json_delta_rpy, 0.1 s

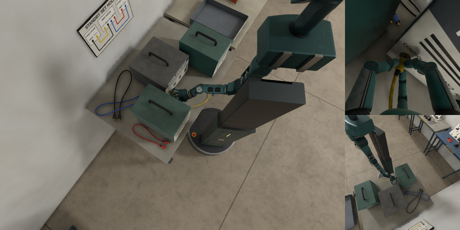R 106 430 870, 33 75 -57, 94 -29 17, 17, tips 0 -18 151, 10 6 148, -17 10 151. Base. Camera -433 332 2102, 28 6 -96, 13 -99 -3

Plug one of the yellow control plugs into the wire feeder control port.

{"arm": {"position": {"x": 1.2, "y": 1.9, "z": 0.0}, "grip": 0.01, "thumb": {"thumb_x": 1.0, "thumb_y": -3.8, "thumb_z": 1.9}, "index": {"index_x": 1.9, "index_y": 0.9, "index_z": 0.9}, "middle": {"middle_x": -3.0, "middle_y": 4.0, "middle_z": 2.9}}}
